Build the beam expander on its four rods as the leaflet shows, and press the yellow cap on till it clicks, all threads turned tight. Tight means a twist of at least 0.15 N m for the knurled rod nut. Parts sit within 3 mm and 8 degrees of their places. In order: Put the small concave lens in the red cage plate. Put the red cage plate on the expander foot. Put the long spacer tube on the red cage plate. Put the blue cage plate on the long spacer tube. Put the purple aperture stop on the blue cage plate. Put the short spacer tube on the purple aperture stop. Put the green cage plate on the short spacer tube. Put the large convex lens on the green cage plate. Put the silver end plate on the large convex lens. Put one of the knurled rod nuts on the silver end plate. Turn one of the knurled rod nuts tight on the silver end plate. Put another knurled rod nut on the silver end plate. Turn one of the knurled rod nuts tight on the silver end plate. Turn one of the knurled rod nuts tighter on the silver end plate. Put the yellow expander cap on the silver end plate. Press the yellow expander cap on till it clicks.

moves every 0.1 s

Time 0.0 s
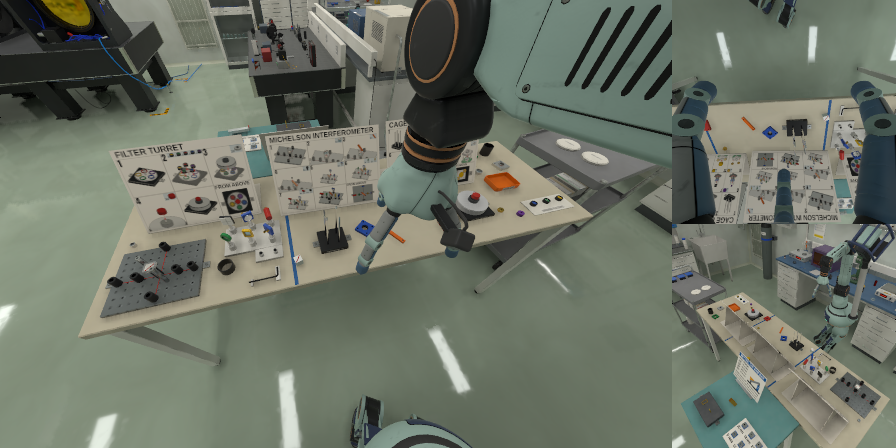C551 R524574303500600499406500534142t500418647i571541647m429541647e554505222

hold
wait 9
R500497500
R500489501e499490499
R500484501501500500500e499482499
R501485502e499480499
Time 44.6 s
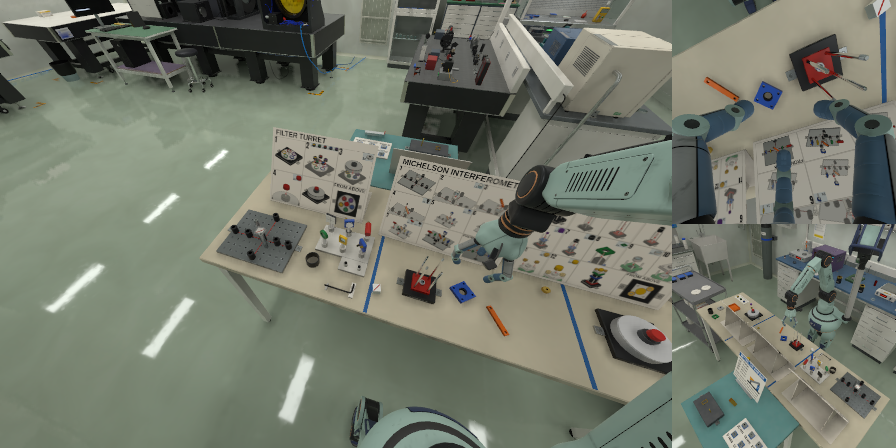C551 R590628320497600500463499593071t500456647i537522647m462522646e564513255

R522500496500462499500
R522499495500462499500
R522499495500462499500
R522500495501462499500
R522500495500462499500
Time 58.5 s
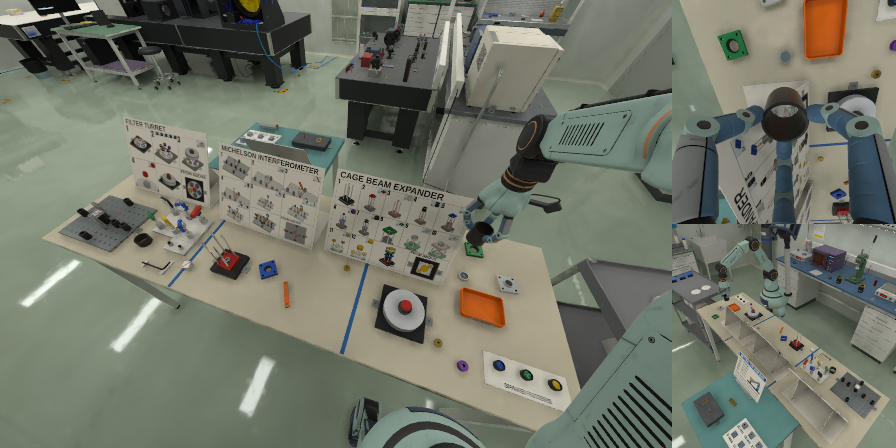C551 R592616339501600500417501444042t500468646i529517647m481511647e565517264

R444500485500496501500
R443499485500497501500
R442499484500497501500
R443500484499497501500
R444500485499497501500
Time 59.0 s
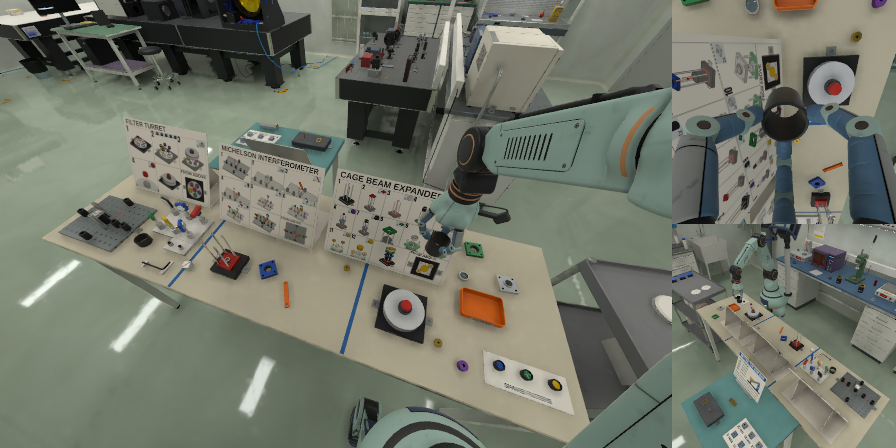C551 R561616331501600500421501439042t500468646i529517647m481511647e554512254

R444500485500496500500
R447499486500496500500
R458499489
R472500493499499501500
R486500497
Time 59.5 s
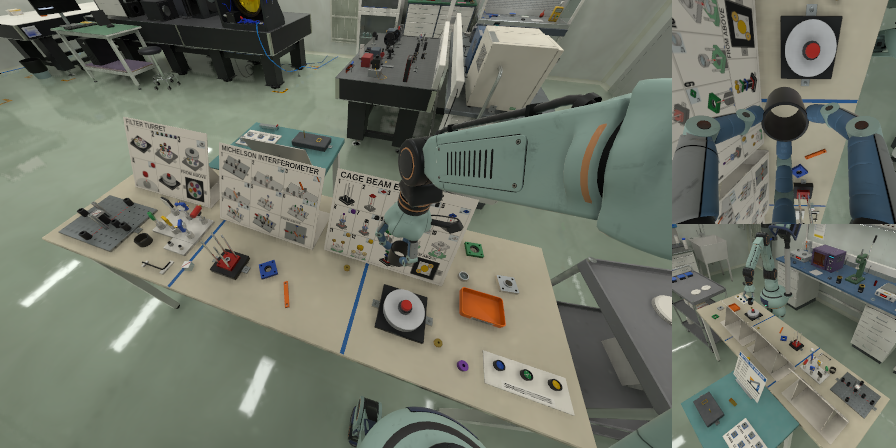C551 R536616324502600500424502435042t500468646i529517647m481511647e548510250

R496500499
R500500500500500501500
hold
hold
B500501500
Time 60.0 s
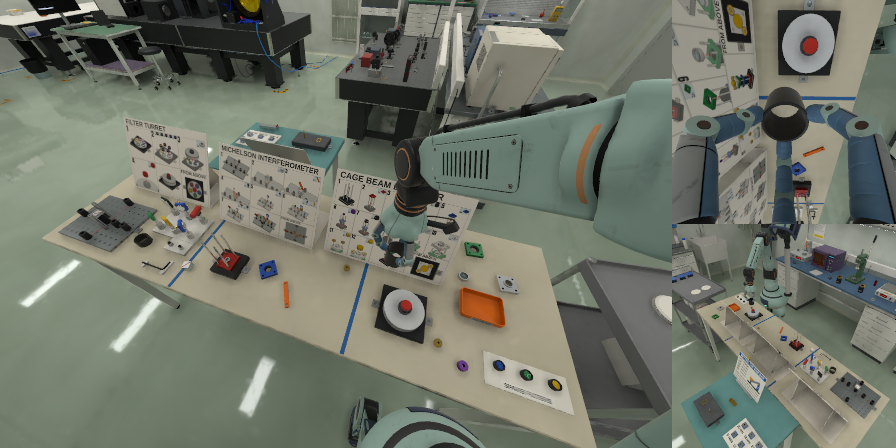C551 R535616324501600500424501435042t500468646i529517647m481511647e548510250

B499504500
B499506500
B499509500
B498512500
B498515500
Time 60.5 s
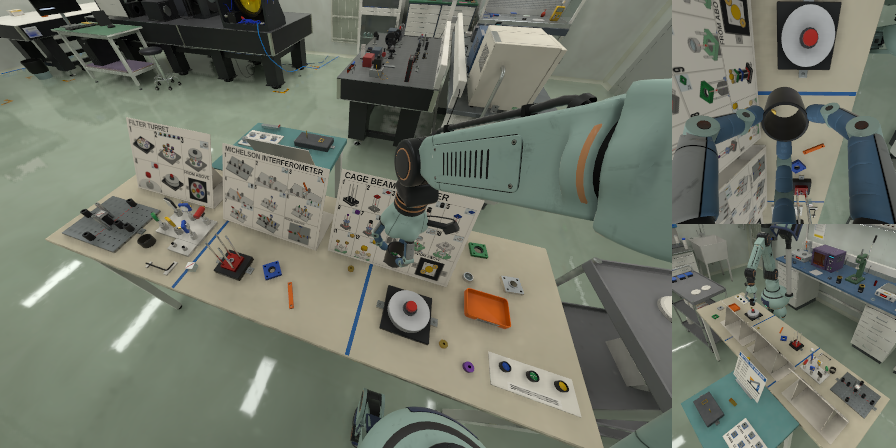C551 R535616324501600500424501435042t500468646i529517647m481511647e549510249

B498517500
B497519500
B496521500
B496523500
B496526500
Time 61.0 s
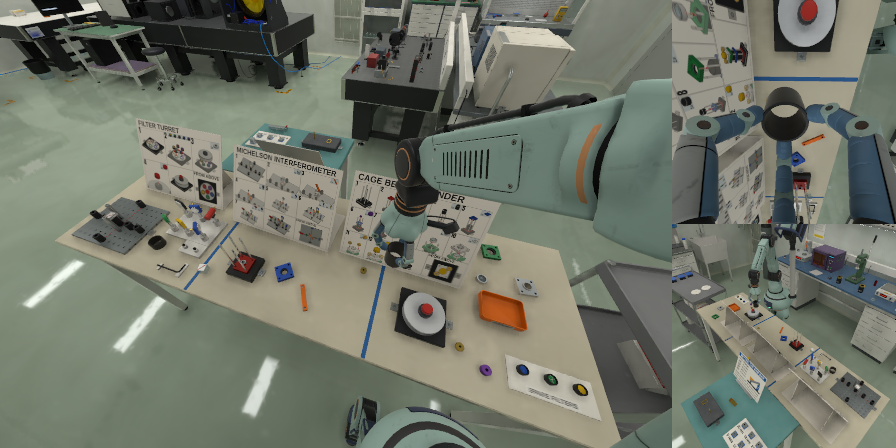C551 R535616324501600500424501435042t500468646i529517647m481511647e549510250

B496527500
B496529500
B496531500
B495533500
Ri488491495m509496496 B495534500
